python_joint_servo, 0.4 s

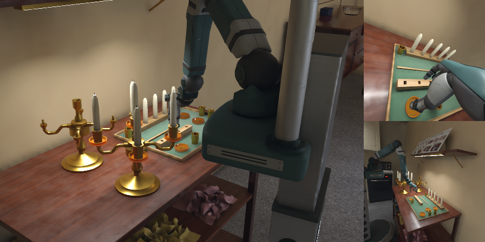R joints 39 46 124 -26 11, 444 -285 873, 6 10 -99, 67 -74 -4, 44, tips 15 7 125, 15 88 126, 7 44 74. Torso joints 735. Base. Camera -178 981 1503, 38 -83 -40, -90 -43 2
arm.servo_j([0.684, 0.809, 2.166, -0.452, 0.192])
arm.gripper.move(0.044)
arm.move_thumb(0.015, 0.007, 0.125)
arm.move_index(0.015, 0.088, 0.126)
arm.move_middle(0.007, 0.044, 0.074)
torso.move(0.735)
base.move(0.000, 0.000, 0.000)

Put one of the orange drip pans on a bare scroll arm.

arm.servo_j([0.737, 0.941, 2.168, -0.616, 0.004])
arm.move_index(0.016, 0.087, 0.125)
arm.move_middle(0.007, 0.044, 0.073)
